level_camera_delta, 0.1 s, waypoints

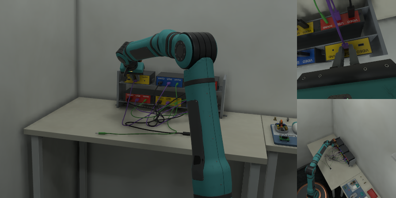R -50 392 1925, 17 66 73, -98 1 21, 15. Camera 565, 1 25 97, 100 -4 0

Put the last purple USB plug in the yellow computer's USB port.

R503500513503500500485
